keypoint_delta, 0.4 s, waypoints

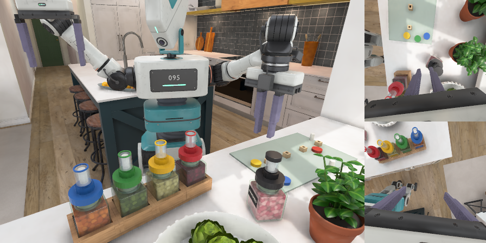R -374 91 674, 0 100 0, -99 0 -16, 128. L 226 259 546, -1 100 0, 66 0 -75, 28. Base. Camera 500, 0 39 92, 100 0 0

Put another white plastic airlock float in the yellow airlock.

R499500501500500498500500499 L498500499501500501501500501 B500500566
